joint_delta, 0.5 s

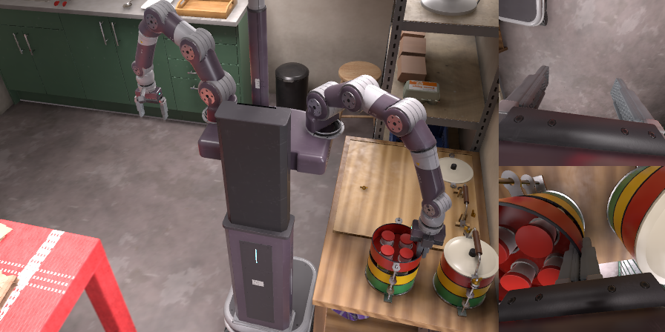R joints 126 55 21 76 0 28 54, -202 -553 151, 0 0 -100, 0 -100 0, 6. L joints 72 24 28 103 0 25 -72, 171 528 267, 0 0 -100, 0 100 0, 94. Torso joints 883. Base. Camera -1248 -347 1396, 71 24 -67, 27 -96 -5

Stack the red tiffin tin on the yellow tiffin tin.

R501507499495494504504494 L500501500500500500500500 B500500500
